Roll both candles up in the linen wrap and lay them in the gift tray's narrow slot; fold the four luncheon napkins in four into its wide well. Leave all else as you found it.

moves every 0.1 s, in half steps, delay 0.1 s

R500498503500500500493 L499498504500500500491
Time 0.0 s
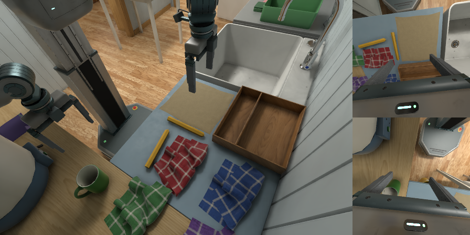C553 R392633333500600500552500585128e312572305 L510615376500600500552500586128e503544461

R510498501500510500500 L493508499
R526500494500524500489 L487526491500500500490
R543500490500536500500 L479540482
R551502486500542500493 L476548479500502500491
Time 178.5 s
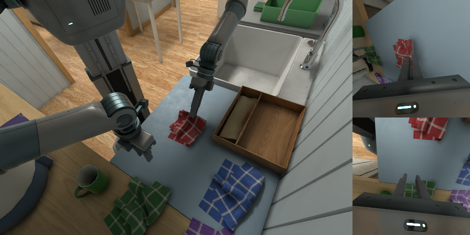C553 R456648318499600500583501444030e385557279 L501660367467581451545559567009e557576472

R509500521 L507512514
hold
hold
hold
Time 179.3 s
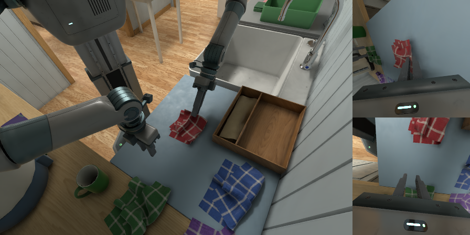C553 R458648321500600501583501444030e387558279 L502662369466579449543562566009e556575474

hold
hold
hold
hold
R519500530503500497505
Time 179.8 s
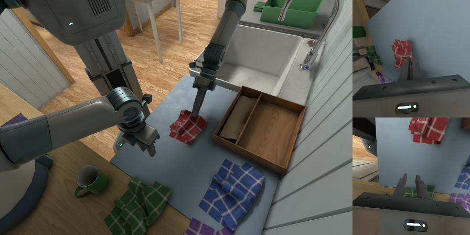C553 R458648321500600501583501444030e387558279 L502662369466579449543562566009e556575474

R543500558507500495509
R560502581509500492500
R563502583512500492505
R560504581512500492500
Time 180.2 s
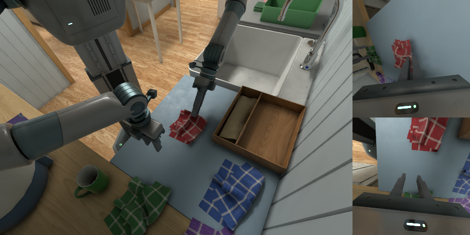C553 R465648330502600504583501444044e395562283 L502662369466579449543562566009e556575474

R555504574512500492505
R549504569512500489500
R546504563512500489504
R544506559512500489500e530520520
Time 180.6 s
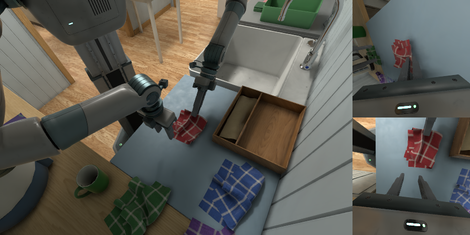C553 R474649342507599511583501444053e402566287 L502662369466579449543562566009e556575474

R540508555512500492500e530518520
R535510551e533518523
R530512545
R527516542
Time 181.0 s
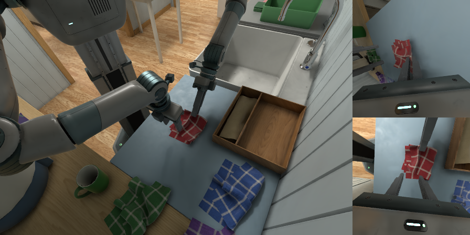C553 R481651351511598517583501445053e408570291 L502662369466579449543562566009e556575474

R525520538
R519524533
R514526523
R507526514
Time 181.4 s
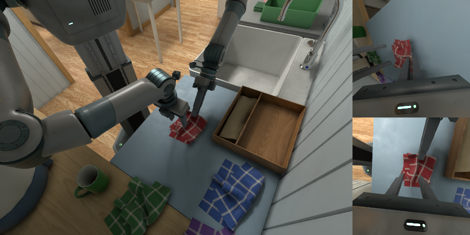C553 R486654357511598517583501444053e412572294 L502662369466579449543562566009e556575474

R501528508
R499528504
R499530502
R499530502
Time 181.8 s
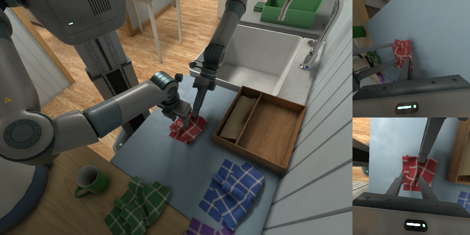C553 R487660358511598517583501444053e413576297 L502662369466579449543562566009e556575474

R499530502
R499522502
hold
hold
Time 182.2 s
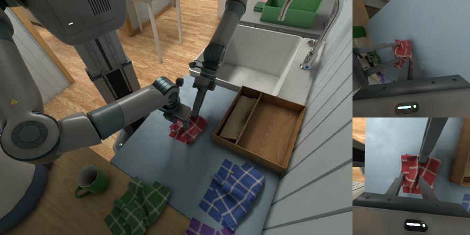C553 R487664359511598517583501445053e413579298 L502662369466579449543562566009e556575474

hold
hold
R492498493
R489500488
R487500484
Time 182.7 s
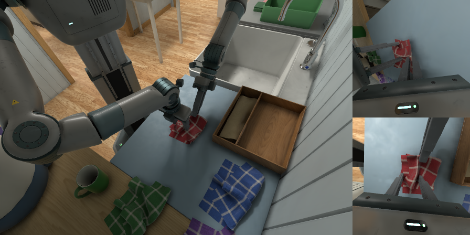C553 R487665358511598517583500444053e412578298 L502662369466579449543562566009e556575474

R489500485
hold
hold
hold
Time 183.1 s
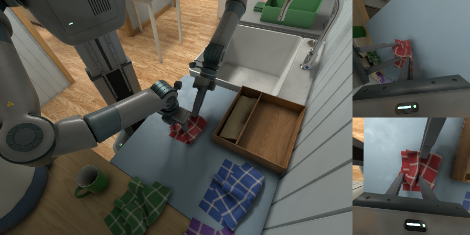C553 R485665356511598517583500445053e410578297 L502662369466579449543562566009e556575474

R497498500500500500493
hold
hold
hold
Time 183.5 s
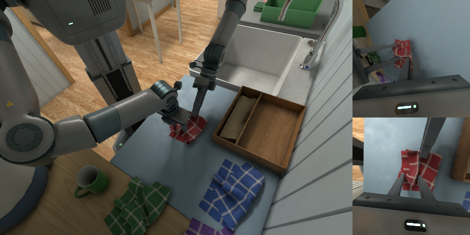C553 R485665356511598517583501445046e410578297 L502662369466579449543562566009e556575474

R497498500500500500493
hold
R499498502500500500495
hold
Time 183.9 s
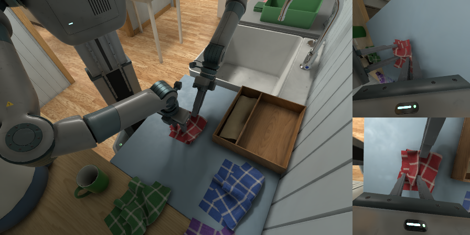C553 R485665356511598517583501445034e410578297 L502662369466579449543562566009e556575474

hold
hold
R497498500498500499493
hold
R497498500500500500497
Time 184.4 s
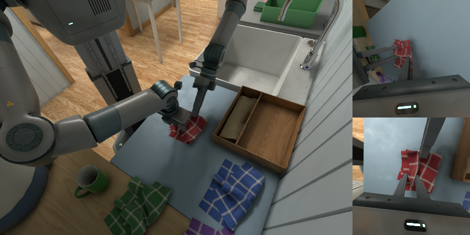C553 R486665356511598517583500445027e410578297 L502662369466579449543562566009e556575474

hold
R497498500501500498493
hold
hold
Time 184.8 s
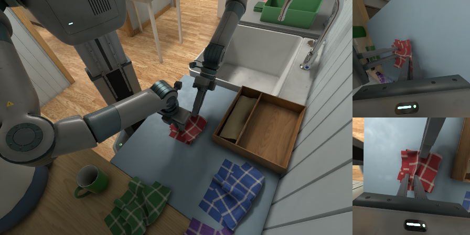C553 R486665356511598517583500445017e410578297 L502662369466579449543562566009e556575474

R497498500500500500500
R497498500500500500493
hold
R499498502500500500497
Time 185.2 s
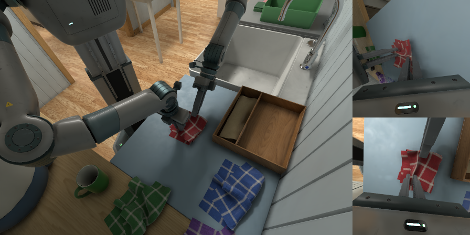C553 R485665356511598518583500445011e410578297 L502662369466579449543562566009e556575474

hold
R496500502500500500496
hold
hold
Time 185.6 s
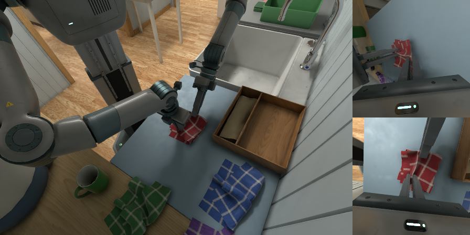C553 R485665356511598518583500445009e410578297 L502662369466579449543562566009e556575474

R497498500
R499498502500500500497
R499498502500500500504
hold
R497498500
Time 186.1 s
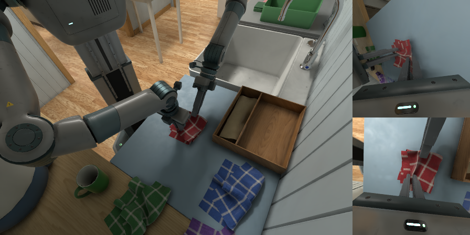C553 R485665356511598518583501445009e410578297 L502662369466579449543562566009e556575474

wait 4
R500478503 L499480504
R502458507 L501460508
R505440512 L505446512
R507438517 L505442515
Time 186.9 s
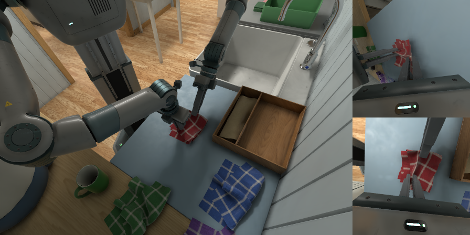C553 R486661356511598518583500444009e411576296 L502658369466579448543562566009e557572476

R510438519 L509442521
R511438520 L510442522
R513440525 L513440525
R515440529 L515442526
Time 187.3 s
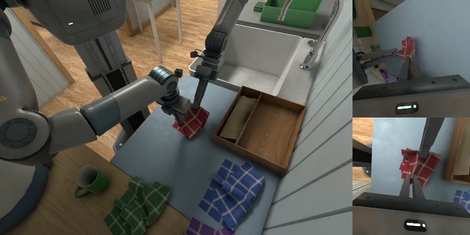C553 R488651360511598518583500445009e415571296 L504649373466579449543562566009e559564481

R518440531 L517442533
R520440535 L518442537
R523440541 L523442541
R527442545 L526444546
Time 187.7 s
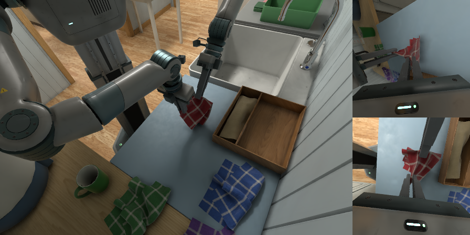C553 R491641365511598518583500445009e421566297 L508639378466579449543562566009e560553487

R529444549 L529444549
R529446549 L529446549
R520460535 L520460535
R510478519
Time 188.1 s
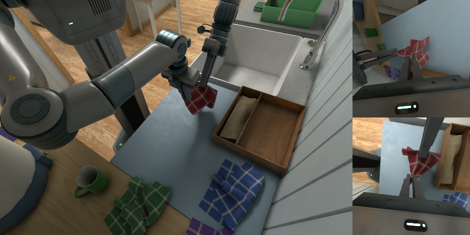C553 R497632373511598518583501445009e429562302 L513630386466579448543562566009e558541496

hold
L497498500
R497498500
hold
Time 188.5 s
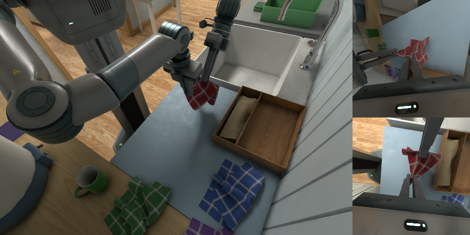C553 R498630374511598518583501445009e430562302 L514629387466579449543562566009e558540496

hold
hold
R496498502 L497500503
hold
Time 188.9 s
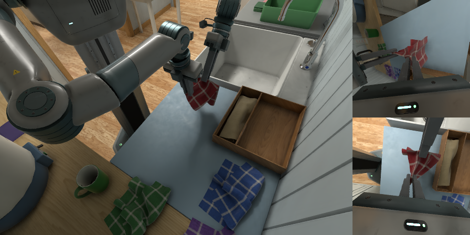C553 R498630374511598518583501445009e430562302 L514629388466579449543562566009e558540497

hold
hold
hold
hold
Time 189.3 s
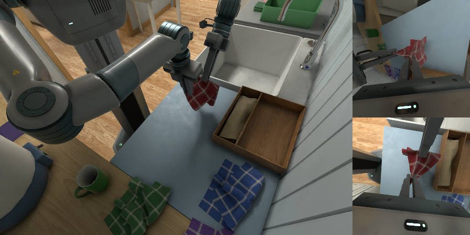C553 R498630374511598518583501445009e430562302 L514629388466579449543562566009e558540497

hold
hold
hold
hold
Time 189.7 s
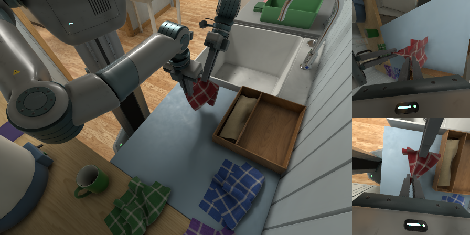C553 R498630374511598518583501445009e430562302 L514629388466579449543562566009e558540497

hold
hold
hold
hold
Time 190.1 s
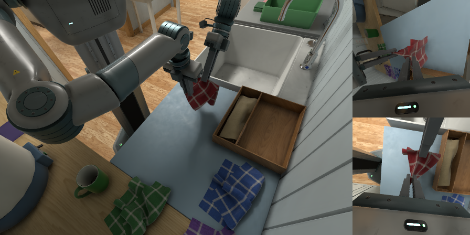C553 R498630374511598518583501445009e430562302 L514629388466579449543562566009e558540497

hold
R493510496 L491510495
R489520488 L488520487
R481530479 L480528477
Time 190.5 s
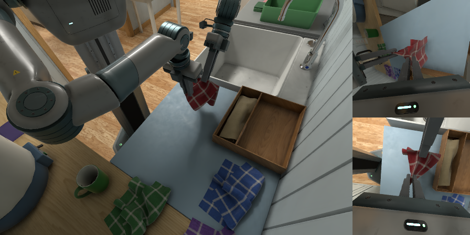C553 R497632374511598518583501445009e429562302 L514631387466579449543562566009e558542496

R476530469 L476528469
R467528456 L468526457
R459524443 L460524445
R452522433 L454524434e510576430
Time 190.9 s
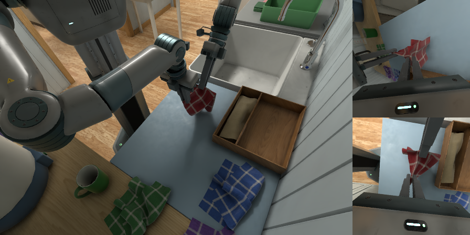C553 R493637367511598518583500445009e422565298 L509636381466579449543562566009e559551489

R449524430 L451526428e508578423
R451534431 L452534430
R453546435 L453544435
R457556442 L457552442
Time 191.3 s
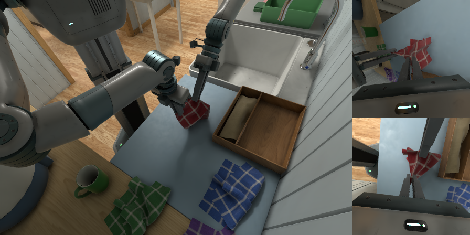C553 R485642355511598518583500445009e411567291 L501641369466579449543562566009e560564476

R461560448 L462558449
R467556453 L465558454
R468554457 L470558458
R470552461e465514491 L472556462
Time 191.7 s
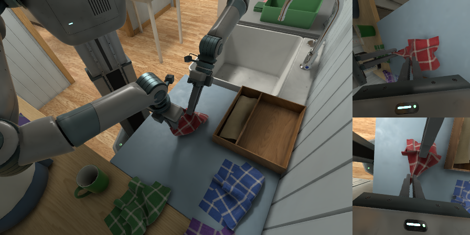C553 R479652347511598518583501445009e402571289 L496651360466579449543562566009e557577467

R473548467 L475554465
R476546469 L476550469
R480542475 L480546475
R486530483 L486532485
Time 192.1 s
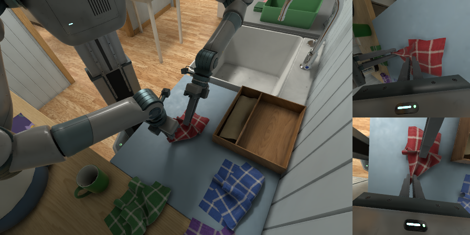C553 R475661341511598518583501445009e397573288 L492661355466579449543562566009e554585461

L491516492
hold
hold
hold
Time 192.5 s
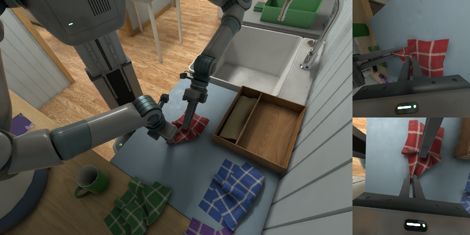C553 R475663340511598518583500445009e396574288 L491663354466579449543562566009e553587460

hold
hold
L498498499
R498498499
L498498499
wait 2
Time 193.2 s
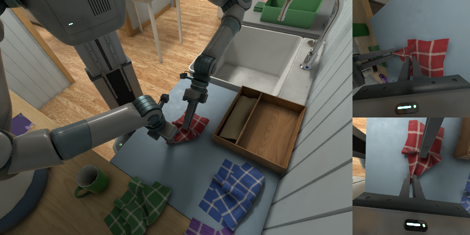C553 R475663340511598518583501445009e396574288 L491663353466579449543562566009e553587460

L497498500500500500510
L497498500500500500503
L497498500500500500509
hold
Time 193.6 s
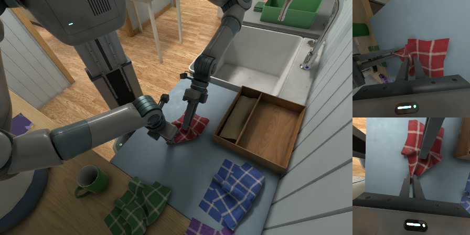C553 R475663340511598518583501445009e396574288 L491663353466579449543562566023e553587460

hold
hold
L499498502501500498512
hold
L499496502
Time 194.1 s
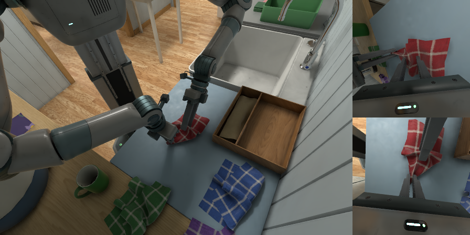C553 R475663340511598518583501445009e396574288 L491663353466579449543561566036e553587460

L501486508501508496500
L506472518501516493500
L511452530502524489500
L516440540502526489500e534434506
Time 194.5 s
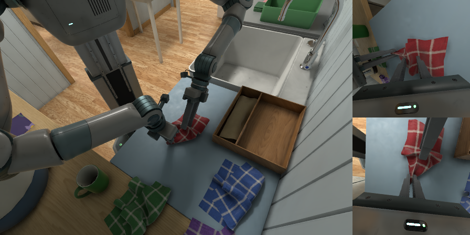C553 R475663340511598518583501445009e396574288 L492660355465580451548560564036e555583460

L517442541503526487500e533434507
L516452540503526487500
L509470532503532484500
L506486526504538483500
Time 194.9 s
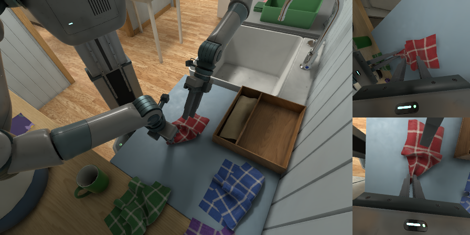C553 R475663340511598518583501445009e396574288 L496651361465583458562555556036e560573461

R497498500 L504496522506542481500
L504500520504542480500
L501502520504544480500
L500502521504544480500
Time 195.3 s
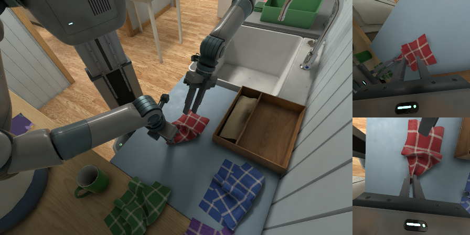C553 R475663340511598518583501445009e396574288 L497651365465588468579546540036e562570457

L499502520505544478500
L500502518505544478497
L499504520505544478500
L497504519505544478500
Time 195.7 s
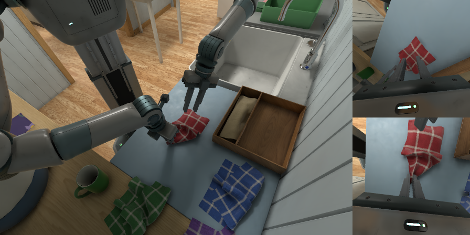C553 R475663340511598518583501445009e396574288 L497651368470593479592534519033e563569451

L497504519505542478500
L497504519504542480500e502494454
L496504517504542480500
L496506517504544480500
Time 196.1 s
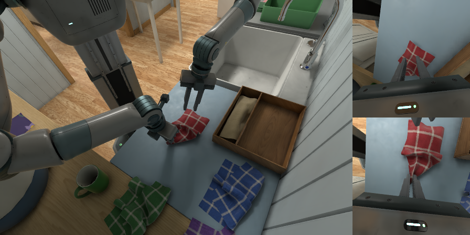C553 R475663340511598518583501445009e396574288 L497652372477597488597523495033e563568444

L494506516505544478500
L494508516505544478497
L493508515505544478500
L491510513505544478500
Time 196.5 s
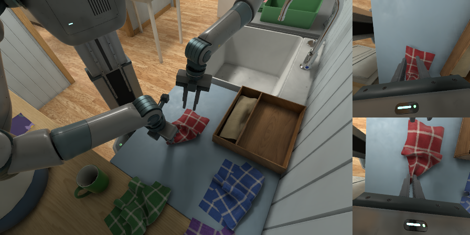C553 R475663340511598518583501445009e396574288 L497654374487599495595511471030e562569436

L490512512504542480500
L491512511504540480500
L492508509502528486500
hold
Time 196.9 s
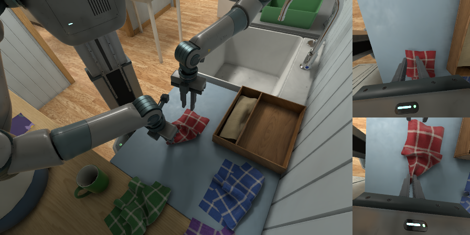C553 R475663340511598518583501445009e396574288 L495656376498600500586502448030e560571429

L497500503
L499500502501502498500
hold
L497498500
